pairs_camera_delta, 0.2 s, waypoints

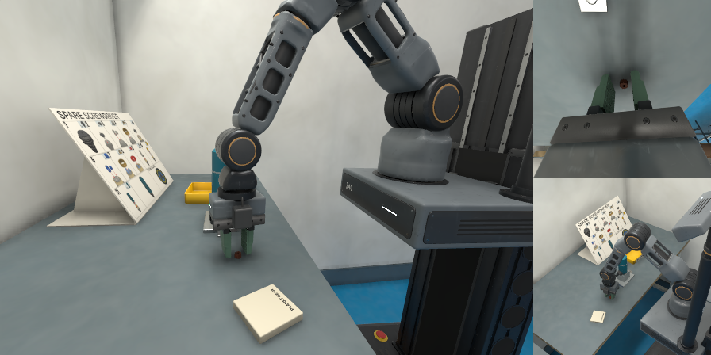R -58 132 468, -4 97 23, 93 -5 36, 28. Base. Camera 259, 4 -97 -23

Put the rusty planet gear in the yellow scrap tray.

position x=+1 y=+6 z=+2 grip=-2
